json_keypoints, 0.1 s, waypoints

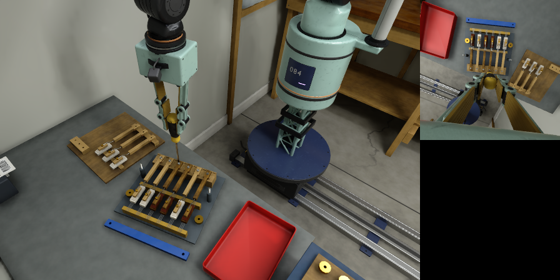R 819 -50 234, 0 0 -100, 29 -96 1, 31. Base. Camera 1207 422 785, -53 -46 -72, -66 75 1
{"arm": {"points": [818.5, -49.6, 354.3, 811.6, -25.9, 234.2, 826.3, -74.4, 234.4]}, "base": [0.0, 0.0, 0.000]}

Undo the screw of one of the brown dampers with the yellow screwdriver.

{"arm": {"points": [818.8, -50.7, 354.2, 822.7, -30.1, 234.2, 814.3, -70.9, 234.2]}, "base": [0.0, 0.2, 0.000]}
